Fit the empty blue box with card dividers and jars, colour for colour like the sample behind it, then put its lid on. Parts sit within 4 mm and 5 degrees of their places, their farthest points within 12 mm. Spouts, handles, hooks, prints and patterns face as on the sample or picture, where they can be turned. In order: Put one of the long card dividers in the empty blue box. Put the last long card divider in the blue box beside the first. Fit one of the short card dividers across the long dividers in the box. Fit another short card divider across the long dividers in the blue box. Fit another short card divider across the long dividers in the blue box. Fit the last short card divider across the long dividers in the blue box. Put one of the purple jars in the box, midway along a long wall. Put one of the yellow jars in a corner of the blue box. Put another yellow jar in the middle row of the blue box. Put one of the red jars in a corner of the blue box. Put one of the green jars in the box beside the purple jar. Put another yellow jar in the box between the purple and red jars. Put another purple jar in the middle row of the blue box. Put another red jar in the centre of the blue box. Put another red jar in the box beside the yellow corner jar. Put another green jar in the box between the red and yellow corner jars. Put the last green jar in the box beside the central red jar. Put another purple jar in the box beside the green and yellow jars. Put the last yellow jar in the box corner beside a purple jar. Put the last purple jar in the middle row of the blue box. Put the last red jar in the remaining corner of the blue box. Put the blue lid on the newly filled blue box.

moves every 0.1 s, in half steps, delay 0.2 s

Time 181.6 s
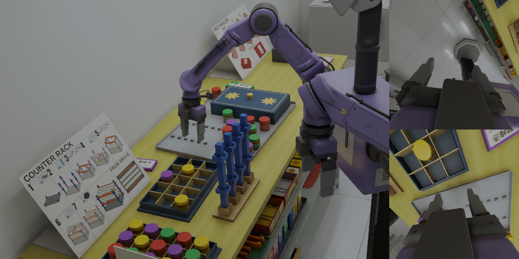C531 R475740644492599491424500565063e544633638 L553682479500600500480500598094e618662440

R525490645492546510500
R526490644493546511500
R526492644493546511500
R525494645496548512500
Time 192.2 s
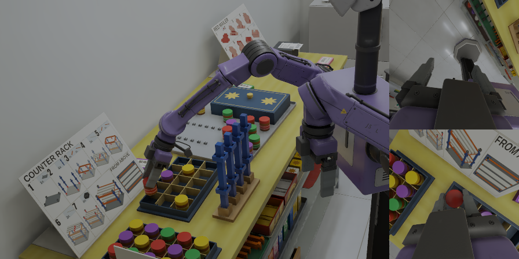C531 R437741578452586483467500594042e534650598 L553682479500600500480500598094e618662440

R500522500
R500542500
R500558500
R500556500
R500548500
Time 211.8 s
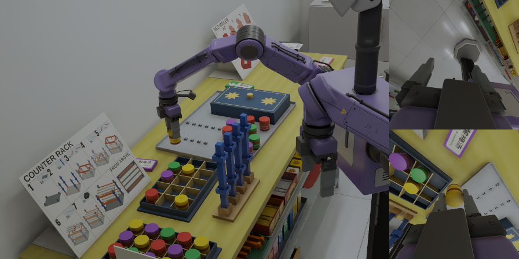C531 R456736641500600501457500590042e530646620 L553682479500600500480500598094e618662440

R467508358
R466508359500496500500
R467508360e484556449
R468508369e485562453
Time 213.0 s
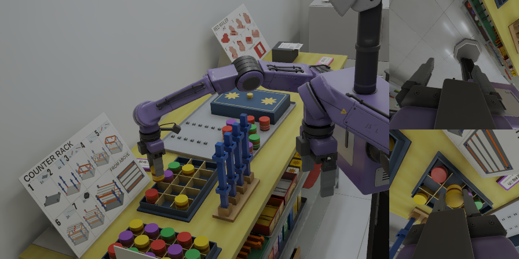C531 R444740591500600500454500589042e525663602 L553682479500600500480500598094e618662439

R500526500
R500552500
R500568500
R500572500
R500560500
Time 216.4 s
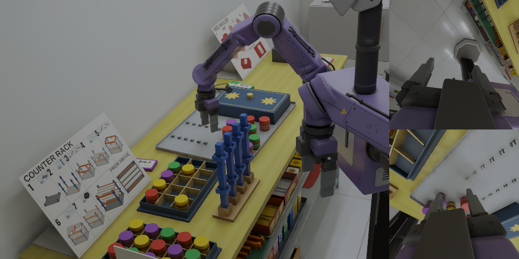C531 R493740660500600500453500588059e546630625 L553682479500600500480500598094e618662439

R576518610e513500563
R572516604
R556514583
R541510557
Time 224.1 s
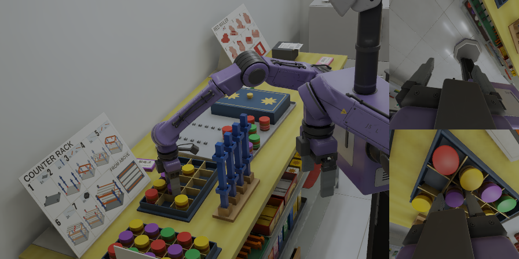C531 R457755585500600500466500594052e528659600 L553682479500600500480500598094e618662440

R513426518500500500508
R534428547
R553444578
R571466602
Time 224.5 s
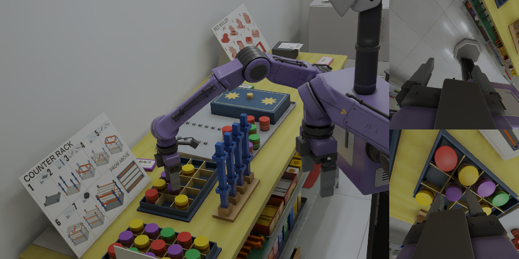C531 R457748586500600500466500594060e530654601 L552682479500600500480500598094e618662440

R577480612e549428540
R580488617e548434543
R580490617e546442544
R580488617
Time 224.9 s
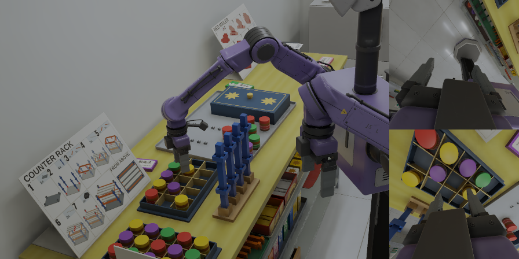C531 R467741600499600500466500594060e538641606 L553682479500600500480500598094e618662440

R580490617
R580490617501498497500
R580492617
R580494617
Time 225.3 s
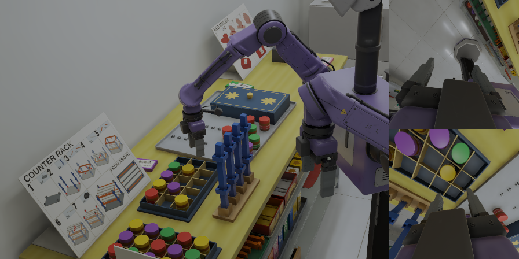C531 R480739618499600500466500594060e546631614 L553682479500600500480500598094e618662439

R580500617
R580506617
R580512617
R579514618
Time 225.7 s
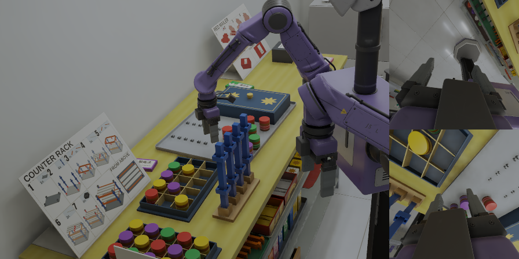C531 R493738637500600499465501594060e553625624 L553682479500600500480500598094e618662439

R579516618502498499500
R579516618e527496554
R580518617e516500540
R580518617e503504527
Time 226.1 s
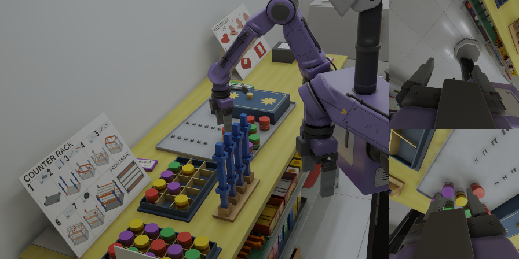C531 R506740656500600499465501594060e559623635 L553682479500600500480500598094e618662439

R580518617e491506520
R577516615e482510516
R571514606e477514517
R557510587e474514511
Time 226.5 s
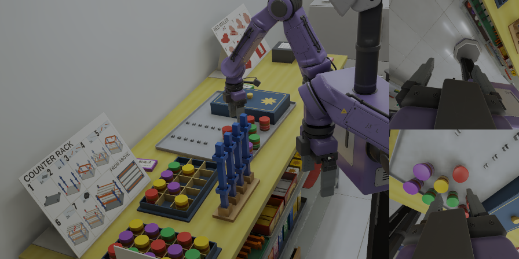C531 R519743675500600499464501593060e561623641 L553682479500600500480500598094e618662439

R540506564e476512508
R523504537e482508502
Re490506499
hold
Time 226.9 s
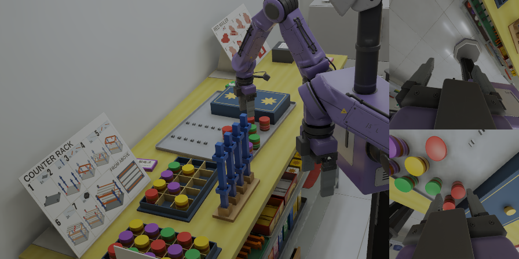C531 R530745690500600499464501593060e558625644 L553682479500600500480500598094e618662439

hold
R500498500500498500500
hold
hold
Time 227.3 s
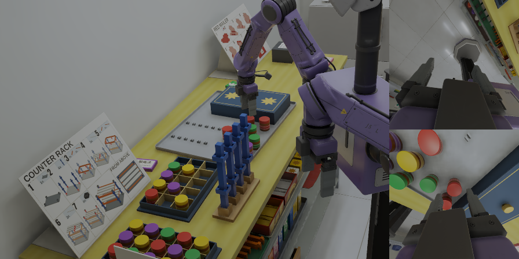C531 R531745692501600500464500593060e557626644 L553682479500600500480500598094e618662440

hold
R498510501
R498520501501502502500
R501540502
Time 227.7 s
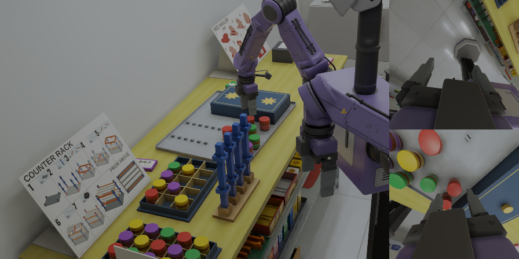C531 R531745692501600500463500593060e557626644 L553682479500600500480500598094e618662440

R501552502
R501552502
R500542500
R500528500
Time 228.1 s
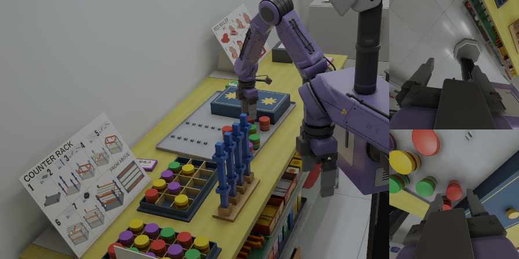C531 R531751692500600500464500593060e555628648 L553682479500600500480500598094e618662440

R499516498
hold
R500502500
hold
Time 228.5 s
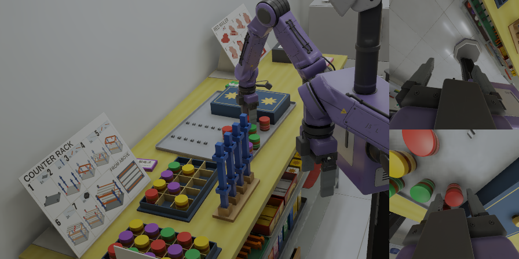C531 R531756692500600500464500593060e553631652 L553682479500600500480500598094e618662440

R501500502500500500460
R500500500500500500460
R500500500500500500460
R500500500500500500490
R500500500500500500490
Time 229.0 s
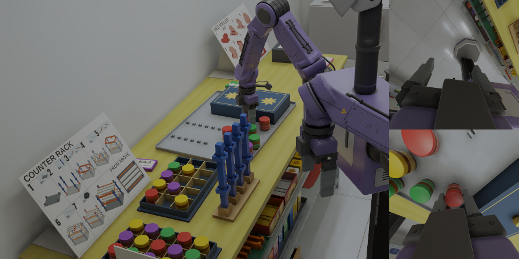C531 R531756692500600500464500593042e553631652 L553682479500600500480500598094e618662440

R500500500500500500490
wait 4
R500488500
R500472500
R499442498e519474459
R494418490e519468432
R478408464e512468405
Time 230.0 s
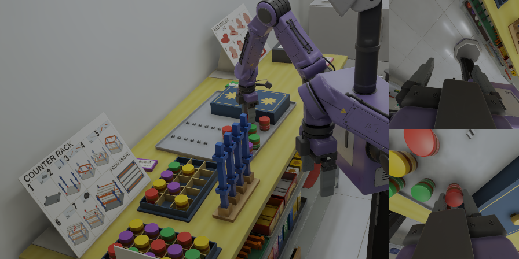C531 R531754692500600500464500593042e553630651 L552682479500600500480500598094e618662440

R458416437e507476394
R438438412e502486397
R425462396e499496408
R420480387e494502419
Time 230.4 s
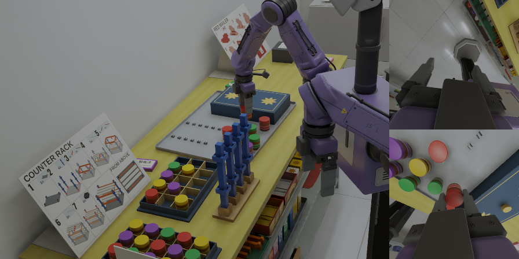C531 R527740686500600501464499593042e556625638 L553682479500600500480500598094e618662439

R420490383e493506424
R420492383498502501500e491510430
R418492381e491514433
R417494382e492514446
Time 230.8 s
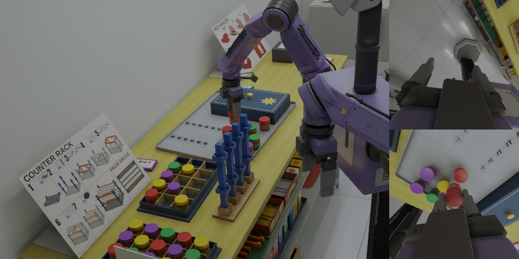C531 R514736668500600501464499593042e555625623 L553682479500600500480500598094e618662440

R417496382
R417498382
R417502382
R417506382
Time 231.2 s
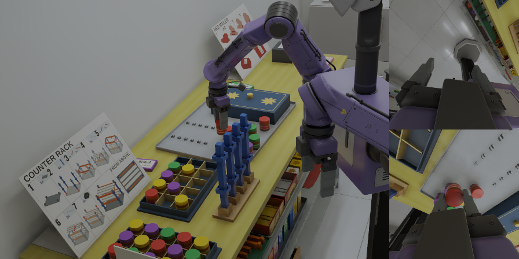C531 R500735650500600501465499594042e554627612 L553682479500600500480500598094e618662439

R417510382e472524482
R417512382498502501500e468522499
R417510382e463526502
R417510382e458532498
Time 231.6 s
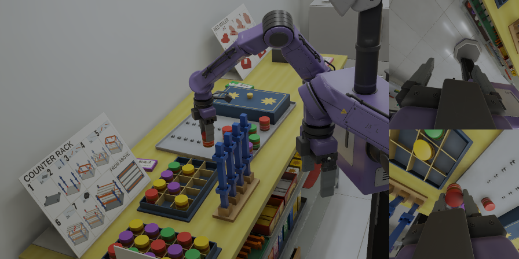C531 R487736631500600501465499594042e550631605 L553682479500600500480500598094e618662439

R418510384e455538493
R419510386
R424510394e455548485
R440508415498502501500e461542494
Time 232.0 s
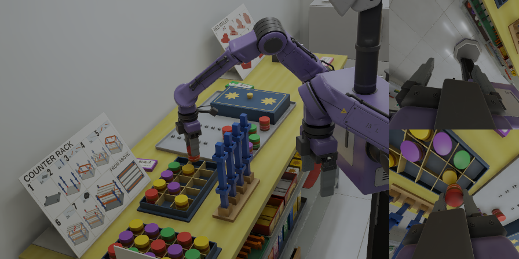C531 R473738612500600501466499594042e544636605 L553682479500600500480500598094e618662439

R458506441e472530501
R477502467
hold
hold
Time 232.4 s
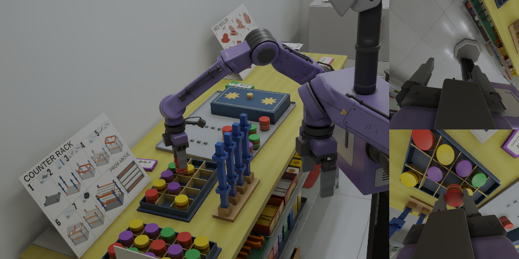C531 R464740599500600500466500594042e537643603 L552682479500600500480500598094e618662439

hold
hold
R500512500
R500526500
R500552500
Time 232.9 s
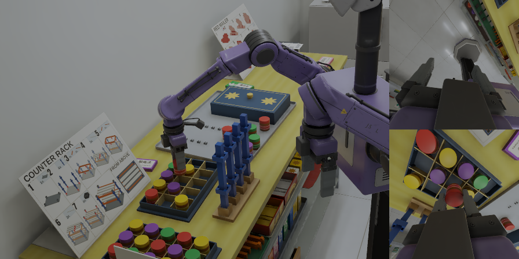C531 R463739597500600500467500594042e536644603 L553682479500600500480500598094e618662440

R499568498
R500572500
R500560500
R500540500
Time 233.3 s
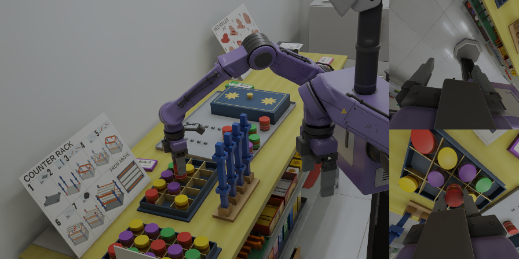C531 R463746597500600500467500594042e534647603 L553682479500600500480500598094e618662440

R500524500501500502510
hold
hold
hold
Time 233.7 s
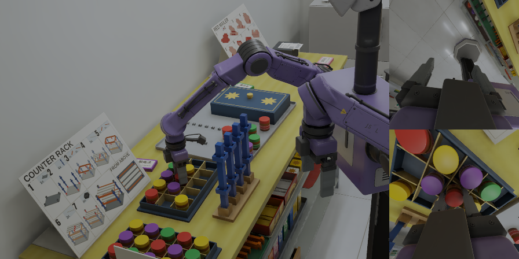C531 R463755597500600500467500594051e531651602 L552682479500600500480500598094e618662440

hold
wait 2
R500486500
R501470502500498500500
R506440510500496500500
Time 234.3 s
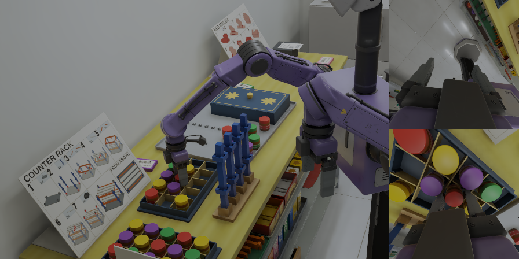C531 R463755597500600500467499594052e531651602 L553682479500600500480500598094e618662440

R516420525499490498507
R534424559499478498500
R552444590500464500500
R565466615500454500500e542434563
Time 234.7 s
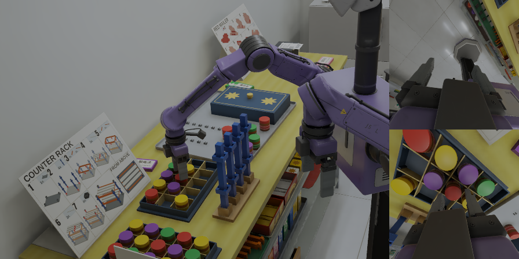C531 R463748599499600500465500593054e534647603 L552682479500600500480500598094e618662440

R570478624500450500500
R572484627499450498500
R572486627501450497500
R574492626502450499500
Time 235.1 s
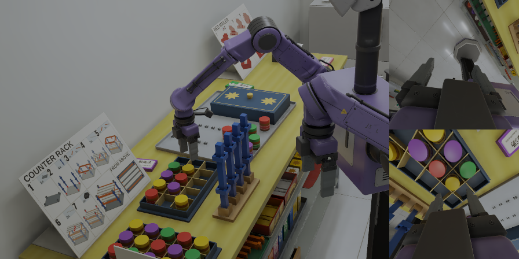C531 R473740615499600500445500583059e541635613 L553682479500600500480500598094e618662439

R574500629502450499500
R574510629502450499500
R574518629502450499500
R572522627502450499500
